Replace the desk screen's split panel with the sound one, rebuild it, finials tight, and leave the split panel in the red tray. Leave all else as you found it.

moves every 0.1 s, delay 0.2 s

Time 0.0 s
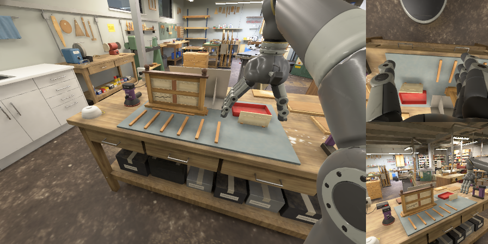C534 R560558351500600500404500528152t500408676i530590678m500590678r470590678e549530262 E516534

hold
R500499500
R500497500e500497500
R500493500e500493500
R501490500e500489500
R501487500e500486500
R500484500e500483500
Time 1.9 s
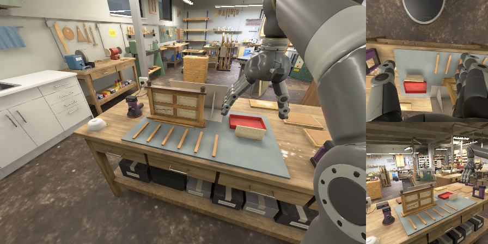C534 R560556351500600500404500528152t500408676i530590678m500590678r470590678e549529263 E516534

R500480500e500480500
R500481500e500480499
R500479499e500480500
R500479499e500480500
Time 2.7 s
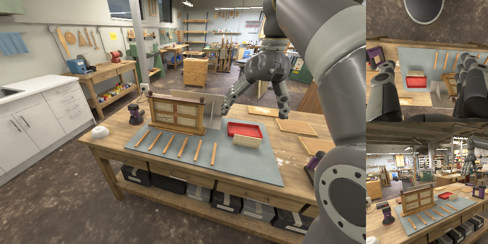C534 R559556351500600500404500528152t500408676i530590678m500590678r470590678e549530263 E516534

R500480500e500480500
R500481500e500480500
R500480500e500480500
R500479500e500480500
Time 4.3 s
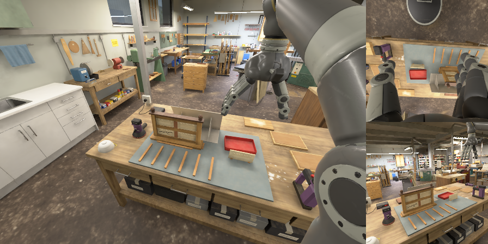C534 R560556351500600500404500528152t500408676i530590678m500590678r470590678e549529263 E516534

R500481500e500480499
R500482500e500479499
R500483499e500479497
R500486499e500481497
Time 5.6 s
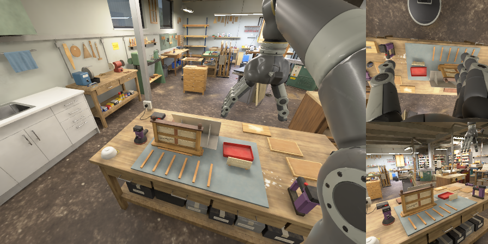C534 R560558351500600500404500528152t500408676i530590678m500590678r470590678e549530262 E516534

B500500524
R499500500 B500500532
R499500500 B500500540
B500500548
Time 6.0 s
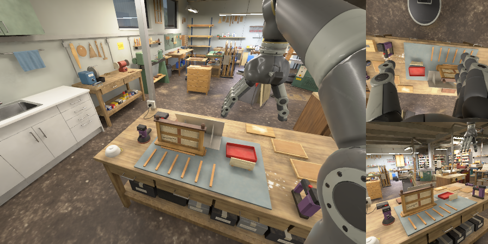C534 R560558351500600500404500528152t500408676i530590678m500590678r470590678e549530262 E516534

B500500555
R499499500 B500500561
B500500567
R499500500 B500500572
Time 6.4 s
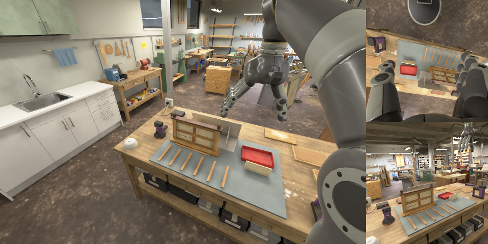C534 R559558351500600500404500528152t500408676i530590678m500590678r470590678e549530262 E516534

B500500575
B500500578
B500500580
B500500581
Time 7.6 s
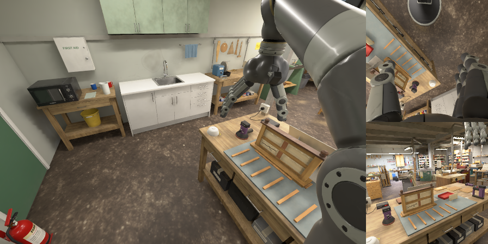C534 R559558351500600500404500528152t500408676i530590678m500590678r470590678e548530263 E516534

B500500543
R501500499 B500500535
B500500527
R502499500 B500500518
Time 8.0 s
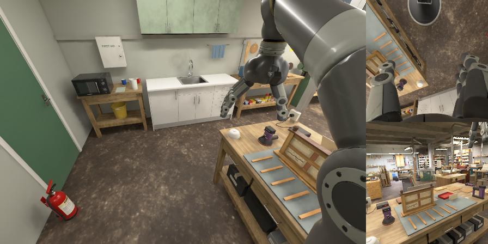C534 R559558351500600500404500528152t500408676i530590678m500590678r470590678e549530262 E516534

B500500509
B503500503
B511500500
R501501501 B521500499
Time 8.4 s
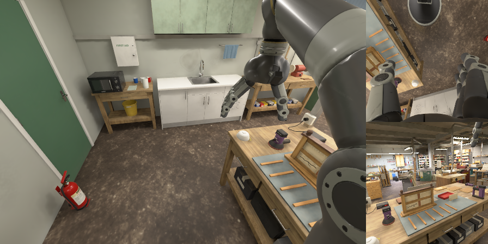C534 R560557351500600500404500528152t500408676i530590678m500590678r470590678e549530262 E516534

B531500499
B541500500
R500500501 B549500500
B555500500
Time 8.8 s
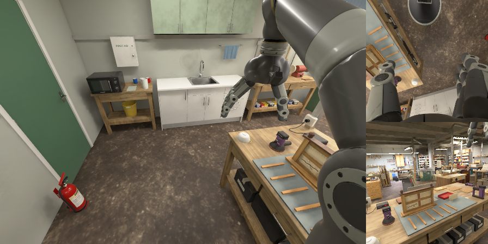C534 R560558351500600500404500528152t500408676i530590678m500590678r470590678e549530263 E516534

B561500499
B565500500
B567500500
B566500500
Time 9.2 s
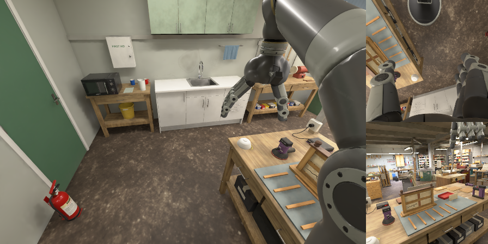C534 R560557351500600500404500528152t500408676i530590678m500590678r470590678e550530266 E516534

B565500500
B561500500
B556500500
B550500500
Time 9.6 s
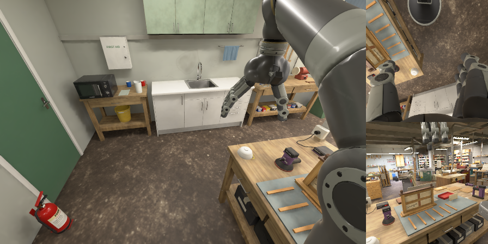C534 R560558351500600500404500528152t500408676i530590678m500590678r470590678e550530265 E516534

B543500500
B533500499
B523500499
B513500500
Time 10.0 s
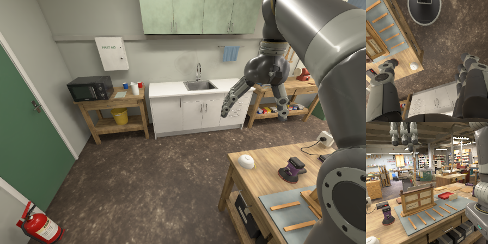C534 R560558351500600500404500528152t500408676i530590678m500590678r470590678e549530262 E516534

B504500499
B500500493
B499500484
B500500474
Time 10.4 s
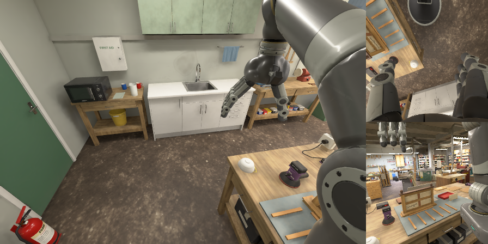C534 R560558351500600500404500528152t500408676i530590678m500590678r470590678e549530262 E516534

R502501501 B500500466
B500500458
B500500451
R501499499 B500500444
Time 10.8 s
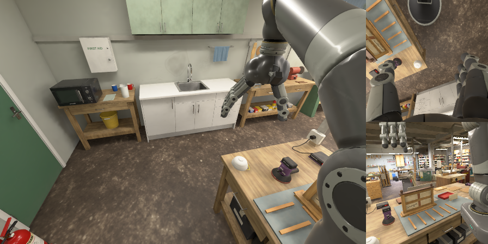C534 R560558351500600500404500528152t500408676i530590678m500590678r470590678e549530262 E516534

B500500438
B500500432
B500500427
B500500424
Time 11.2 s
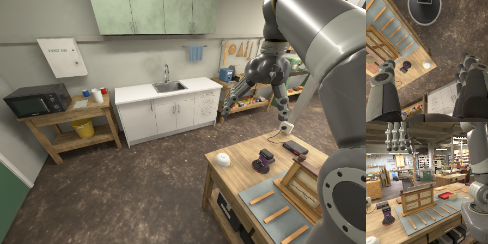C534 R560558351500600500404500528152t500408676i530590678m500590678r470590678e549530262 E516534

B500500421
B500500419
R501500500 B500500419
B500500420
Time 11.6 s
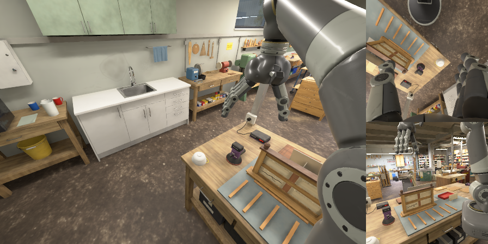C534 R560558351500600500404500528152t500408676i530590678m500590678r470590678e549530262 E516534

B500500421
B500500422
B500500426
B500500430
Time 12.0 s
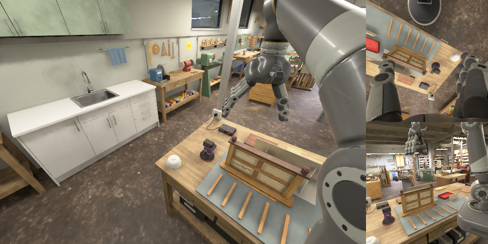C534 R560558351500600500404500528152t500408676i530590678m500590678r470590678e550530262 E516534

B500500436
B500500442
R499500500 B500500448
B500500455
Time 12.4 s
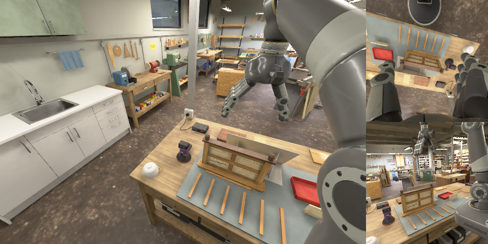C534 R560558351500600500404500528152t500408676i530590678m500590678r470590678e549530262 E516534

B500500463
B500500472
R499500499 B500500481
B500500489
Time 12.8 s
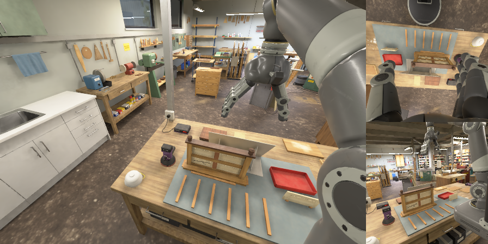C534 R560558351500600500404500528152t500408676i530590678m500590678r470590678e549530262 E516534

R498500500
hold
hold
hold
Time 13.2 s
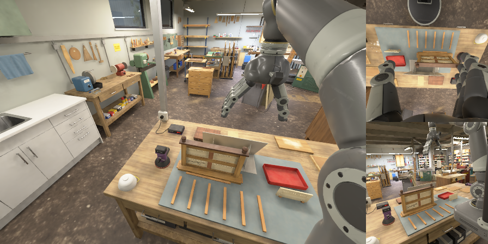C534 R560558351500600500404500528152t500408676i530590678m500590678r470590678e549530262 E516534

hold
E493505
E471521
E441542
E416560
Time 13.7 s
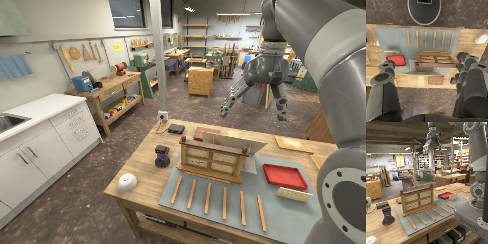C534 R557557352500600500404500527152t500408676i530590678m500590678r470590678e548530263 E515535

E408565
E423555
E452534
hold
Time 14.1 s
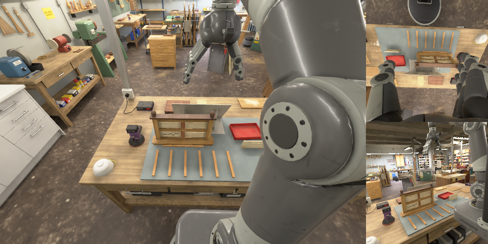C546 R519553365500600500400500498152t500408676i530590678m500590678r470590678e536526277 E499546

hold
hold
hold
hold
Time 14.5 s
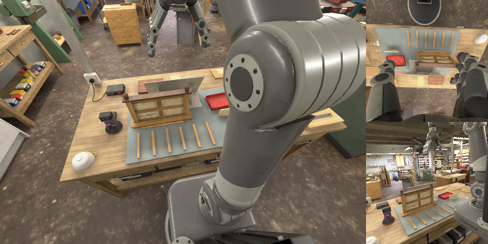C553 R497551368500600500402500481152t500408676i530590678m500590678r470590678e528523284 E489553

hold
R500504503500507500500t500505500i500494500m500494500r500494500
R501508506500515500500t500512500i500488500m500488500r500488500
R502515511500526500500i500489500m500489500r500489500
R503520515500536500500t500510499i500490499m500490499r500490499
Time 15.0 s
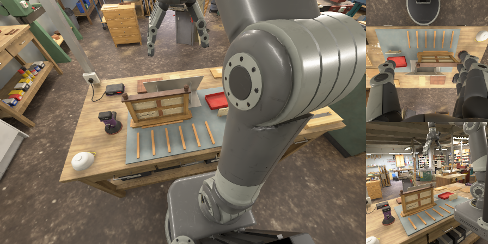C553 R497552369500600500401500488152t500410676i530587679m500587679r470587679e528523284 E489553

R503523516500541500500t500508499i500490499m500490499r500489499
R503523516500542500500t500507500i500489500m500489500r500489500
R503522516501542500500t500506500i500488500m500488500r500488500
R503523517501542500500t500507500i500487500m500487500r500487500
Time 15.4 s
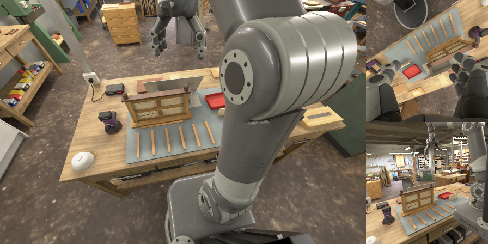C553 R498562376500600499413501549123t500424676i530570678m500570678r470570678e527524287 E489553

R502524517501543501500t500507500i500488500m500488500r500488500e490502506
R503524517501544501500t500508499i500488500m500488500r500488500e485503505
R502526518501549500500t500509499i500488500m500488500r500488500e485503507
R503527520500551500500t500510500i500488500m500488500r500488500
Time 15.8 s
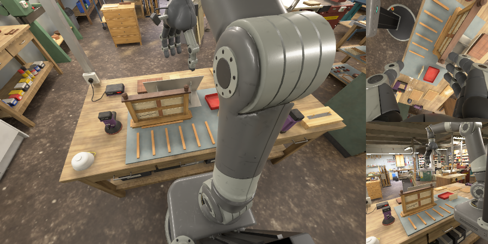C553 R499572383500600500457500590101t500431676i530556678m500556678r470556678e523525290 E489553

R504526520500548500500t500511500i500488500m500488500r500488500
R505526519501547500500t500511500i500488500m500488500r500488500
R503526517501547500500t500511500i500489500m500489500r500489500
R503526518501548500500t500510500i500495500m500495500r500495500
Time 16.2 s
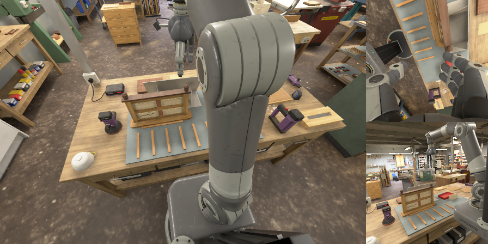C553 R500584392500600499531501595076t500442676i530542678m500542678r470542678e518527296 E489553

R503526520501549500500t500512500i500496500m500496500r500496500
R503527520501550500500t500512500
R504528520501551500500t500512500i500498500m500498500
R504528520501552500500t500503500i500497500m500497500r500497500e482511516
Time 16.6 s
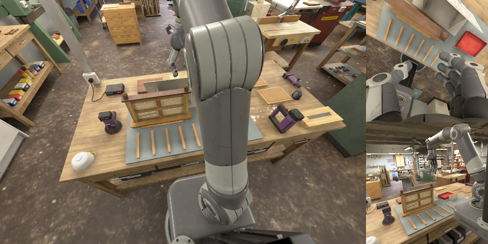C553 R502596400500600500587500549058t500455676i530536678m500536678r470536678e513530302 E489553

R504528520501552500500t500501500i500499500m500499500r500499500e480513517
R503528520501552500500t500504500i500498500m500498500r500498500
R503529520501552500500t500512498i500495499m500495499r500495499
R503529521500552500500t500504500i500501500m500501500r500501500
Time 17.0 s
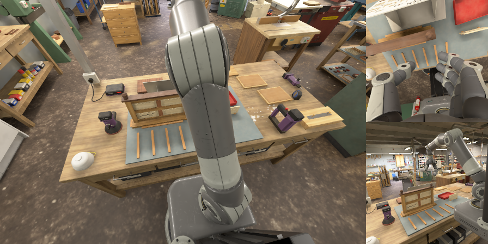C553 R503608409500600500596500472051t500459676i530534678m500534678r470534678e505536311 E489553

R503528521500552500500
R504528520501551500500
R504526518501547500500
R503522516501541500500
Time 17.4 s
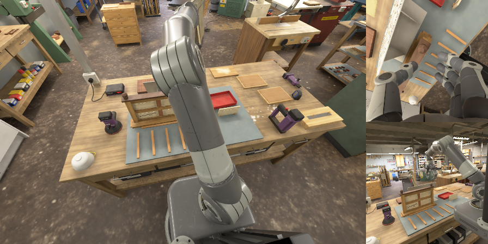C553 R504620417500600499556499417046t500465676i530534678m500534678r470533678e499543318 E489553

R502516512501529500500
R501509507501518500500
R501503502500508500500
hold
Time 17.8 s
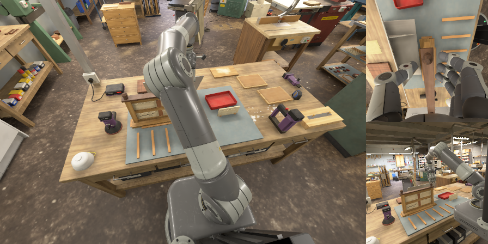C553 R506628423500600500502500400047t500464676i530535678m500535678r470534678e492553326 E489553

hold
hold
R500504499500508500500t500501500
R501509499500518500500t500505499i500498500m500498500r500498500
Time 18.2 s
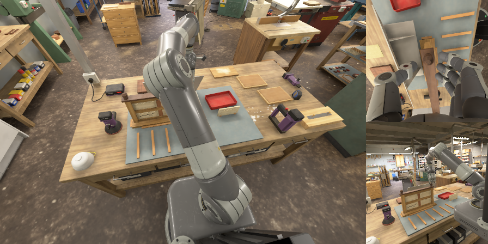C553 R506629424500600500501500400047t500464676i530535678m500535678r470534678e491553326 E489553

R501514500500528500500t500502500i500497500m500497500r500497500
R500516500500533499500t500505499
R501516500500525499500t500500501
R500513500500513500500t500505499i500498500m500498500r500498500
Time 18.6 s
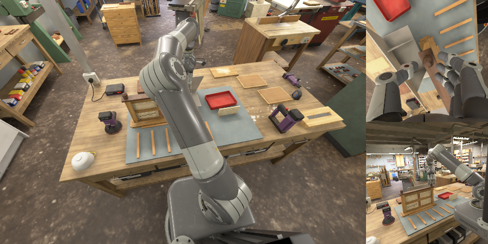C553 R506633423500600500469500405043t500466676i530533678m500533678r470532678e488556327 E489553

R501507500500506500500t500502500i500497500m500497500r500497500
Rt500505500i500489500m500489500r500489500
hold
Rt500504500i500495500m500499500r500495500
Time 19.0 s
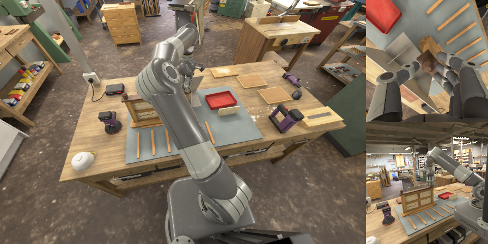C553 R506638424500600500451500413037t500469675i530530678m500530678r470530678e484560328 E489553

Rt500504500i500497500m500502499r500497500
Rt500505500
Rt500501500i500499500m500498500r500499500
Rt500508498i500496499m500492499r500496499
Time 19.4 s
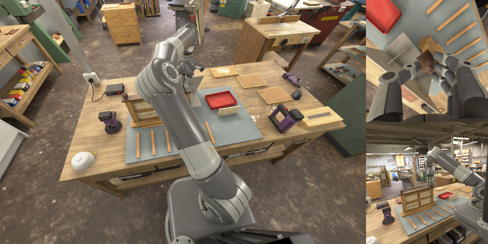C553 R506638423500600500451500413030t500475676i530522678m500529678r470521678e484560328 E489553

Rt500515494i500492497m500488497r500492497
Rt500518493i500491497m500488497r500491497
Ri500492498m500487497r500492498
Rt500514495i500496499r500496499
Rt500511496i500499500m500487497r500499500
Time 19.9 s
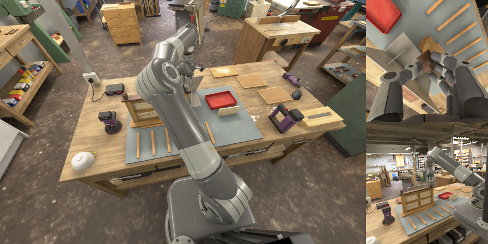C553 R506638424500600500451500413026t500478675i530515676m500527678r470515676e484560328 E489553

Rt500509497i500502501m500489497r500502501
R500499499501496500500t500506498i500503501m500490498r500503501
R499499499501475500500t500505498i500503501m500491498r500504501
R499500499500453500500i500503501r500503501
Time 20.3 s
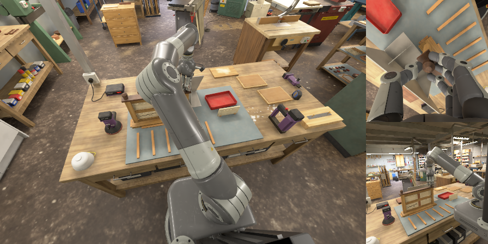C553 R506638424500600500453500412027t500478675i530513676m500528679r470513676e485560327 E489553

R499500499500444500500t500505498m500492498
R499500500500442500500t500506498
R499500499500443500500m500491498
R500500500500444500500t500507498
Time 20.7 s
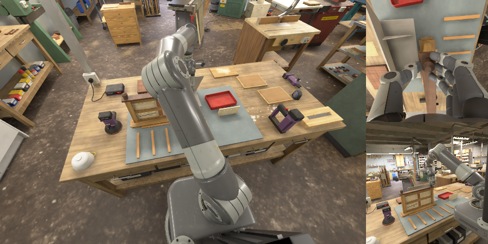C553 R506638423500600500530500404027t500477675i530515677m500527679r470515677e492553327 E489553

R500499500500445501500r500499500
R500499500500445501500
R501500500501445500500
R501500500501445500500
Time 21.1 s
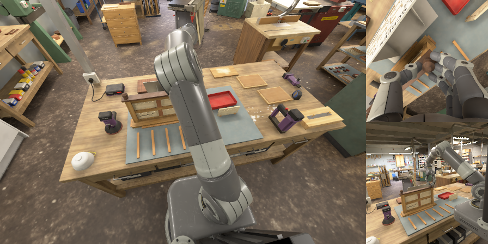C553 R505638423500600499591500459027t500477675i530516677m500528679r470515677e500549327 E489553

R501500500500445500500t500505498r500501500
R501500501500447500500
R500500501500447501500t500505499
R500500500500447501500
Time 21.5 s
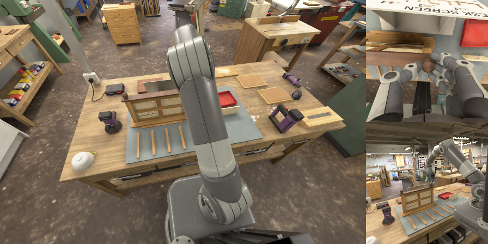C553 R505638423501600500592499540027t500477675i530516677m500527679r470515677e507546326 E489553

R500500500500447500500t500506498
R500500500500448500500
R500500501499448500500
R500500501499447500500
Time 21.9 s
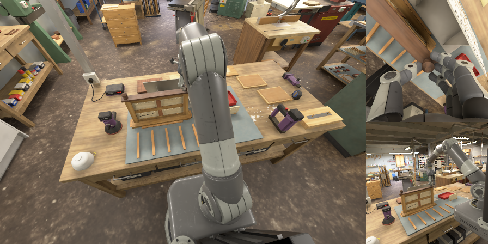C553 R506637422500600500535499594027t500476676i530516677m500527679r470516677e513544327 E489553

R500500501500447500500
R500500501500448501500e508499501
R499500501499448501500
R499500501500447500500
